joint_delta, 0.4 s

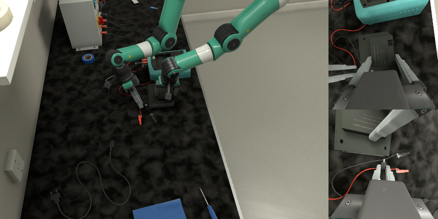R joints 40 12 87 -159 109 31, 271 -317 26, 7 38 -92, 90 37 22, 14. L joints -54 43 38 -158 82 71, 197 -222 45, -31 -22 -93, -37 93 -9, 70. Torso joints 442. Base. Camera 1167 111 1074, -63 -22 -74, -29 95 -4

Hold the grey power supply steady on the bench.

R497493509502501505486 L500500501500501501482 B500500500
